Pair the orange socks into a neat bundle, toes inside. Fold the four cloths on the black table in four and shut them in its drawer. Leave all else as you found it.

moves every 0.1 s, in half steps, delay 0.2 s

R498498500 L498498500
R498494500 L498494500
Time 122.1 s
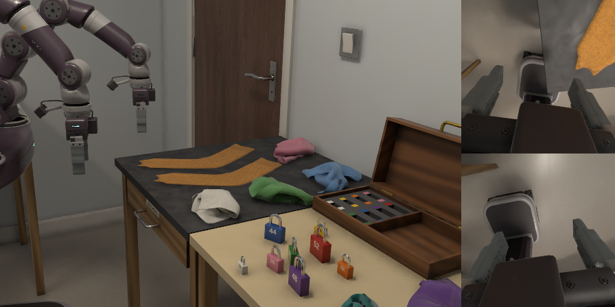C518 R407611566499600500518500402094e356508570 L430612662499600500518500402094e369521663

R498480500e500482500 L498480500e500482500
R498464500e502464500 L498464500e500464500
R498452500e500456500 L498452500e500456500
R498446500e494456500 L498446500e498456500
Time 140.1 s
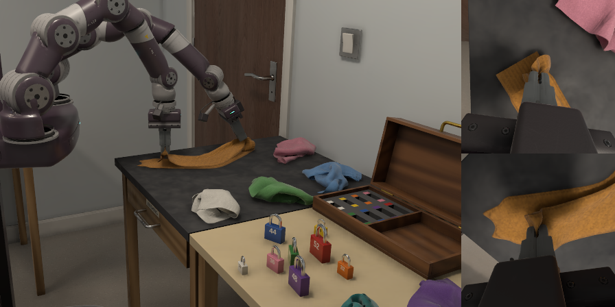C518 R451625635500600499600501509004e420514605 L511624672544589515533500406003e430530660

R495516503 L495516503
R497514503 L497512503
R496510501 L497510503
R496508501 L498508500
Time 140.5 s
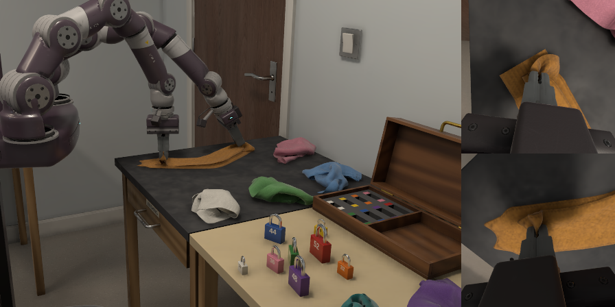C518 R450630637500600499600500509004e421517608 L510629674544589516533500406003e431533661

L498504499
hold
hold
hold
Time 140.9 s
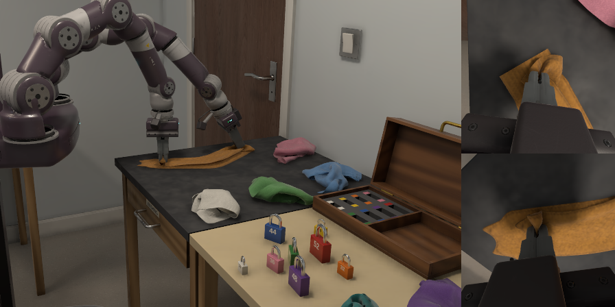C518 R450632638500600500600500509004e421518608 L510631675544589516533500406003e432534662

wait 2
R499502494 L498502500
R499504490502500500510 L497504503500500498510
R498502492502500500505 L496502501500500498506
R495500495500498500504 L498500499500500500506
R493500498
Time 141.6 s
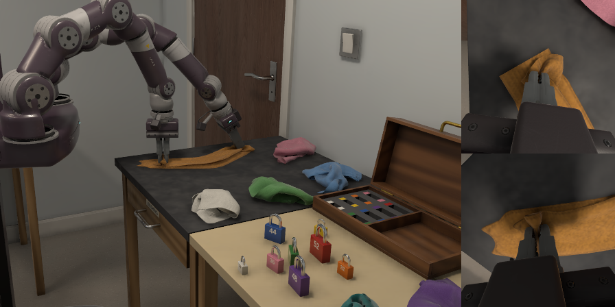C518 R450632637500600500600500509014e421518608 L510631675545588515533500406013e431534662

R493500498500500500514 L498500499500500500510
R493500498
R491500498500500500509 L498498500502500500509
R489500497
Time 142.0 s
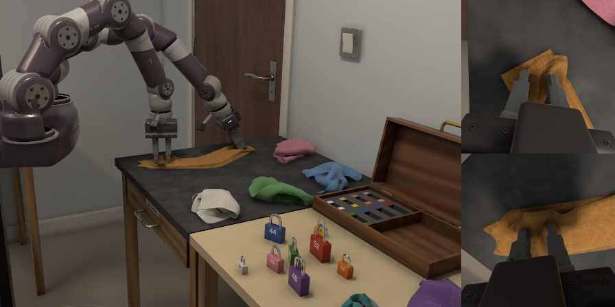C518 R449632636500600500600500509026e421517608 L510631675544588515533499406027e432534662

R489500497500500500508 L500498498500500500509
R487500499
R487500499500500500509 L500500498500500500509
R485500498
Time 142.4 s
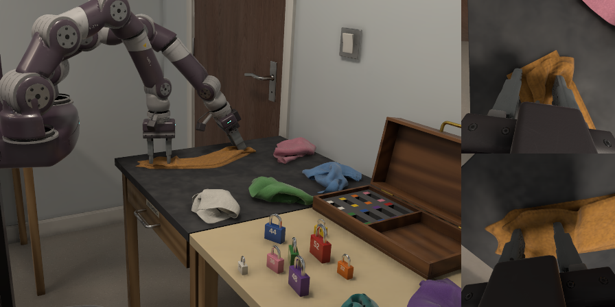C518 R447632636500600500600500509043e420517608 L510631675544588516533500406045e431534662

R485500498 L498498499
R489500499
hold
hold
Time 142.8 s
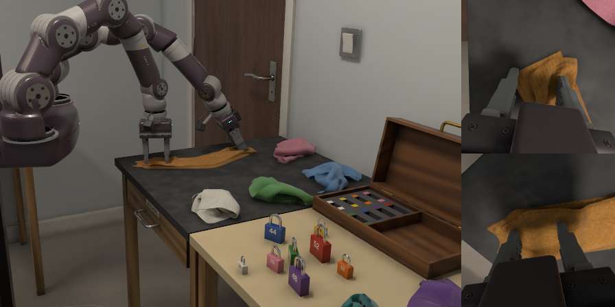C518 R444632636500600500600500509051e419516608 L510631675544588515533500406054e432534662

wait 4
R498492499 L498490499
R498482499 L493482498
R498474499 L491474498
R500470498 L489470497
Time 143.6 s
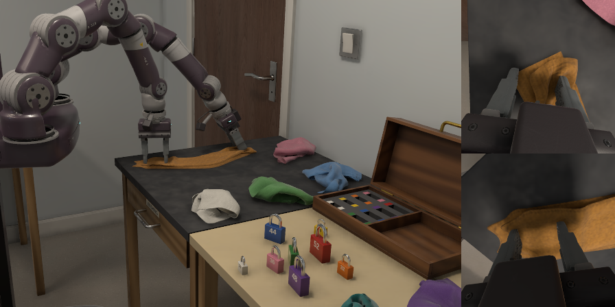C518 R444631636500600500600500509052e418516608 L510631675544588515533500406054e431534662

R500466494 L486468495499500504500
R501462489 L484464494496500509500
R503458481 L477458491495500512500
R504454474 L472454488495500514500
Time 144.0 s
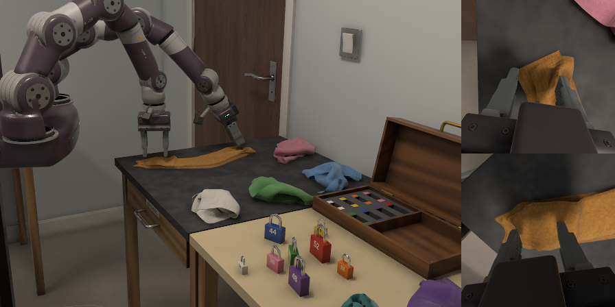C518 R444625636500600500600500509052e416512605 L508625675543589515533500406054e429529662

R504450468 L469450485497500513500
R506450466 L469450485497500511500
R504468476 L481466490498500507500
hold
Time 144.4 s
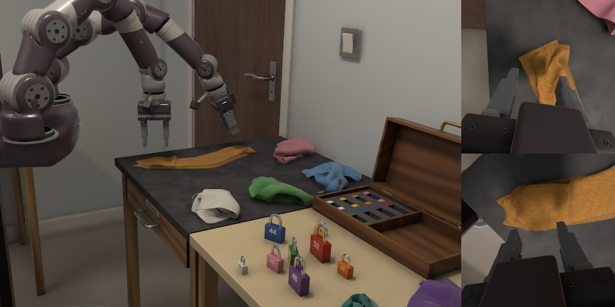C518 R445614630500600501600500509052e412503597 L501614672534593512533500406054e424519661

L500498500
hold
R495504503500500500503
R484534518500500498500
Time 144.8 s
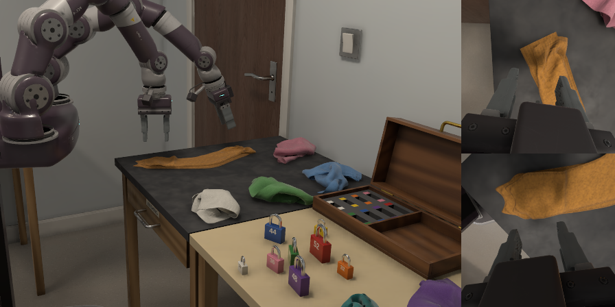C518 R446612628500600500600500509052e412502596 L500611671532594511533500406054e424518661

R474564536499500496500
R475568539500500494500
R481558530
R489542515
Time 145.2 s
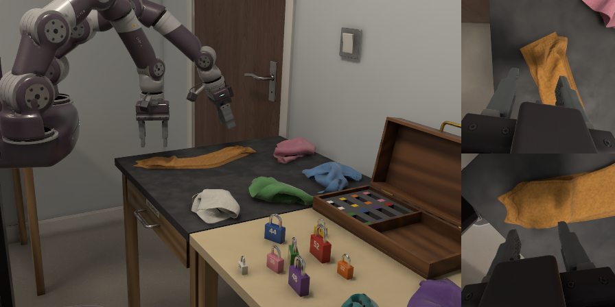C518 R443619632501600500600499509055e413507601 L500611671532594511533500406054e423518661

R495530503501500498500
R497522503
R499518502
R498514500
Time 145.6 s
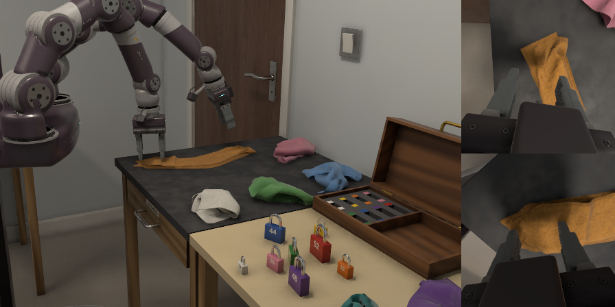C518 R441630636504600500600496509055e415514608 L500611671532594511533500406054e423518661

R498508499
hold
hold
hold
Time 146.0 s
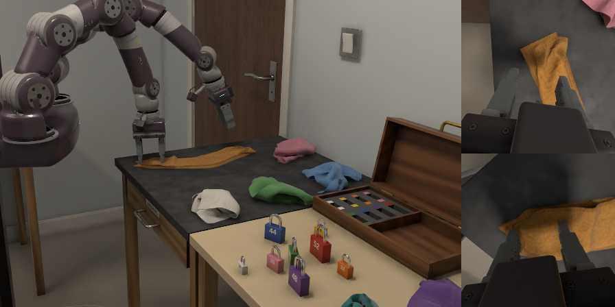C518 R441632636504600500599496509054e416515609 L500611671532594511533500406054e424518661

R502502500500500500492
R506502499500500500490
R508502498500500498490
R508502500501500498490
R508502500501500498493
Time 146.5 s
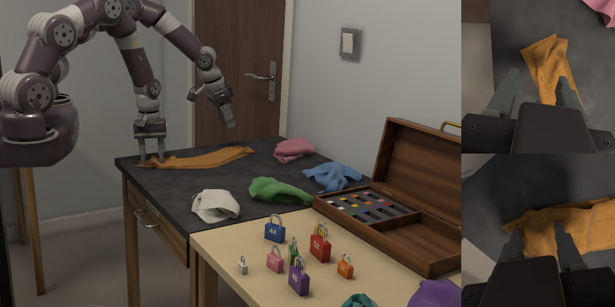C518 R442632637504600500599496509037e416516609 L500611671532594511533500406054e424518661

R510502499499500496490
R510502499
R508502498501502498490
R506502499501502498500
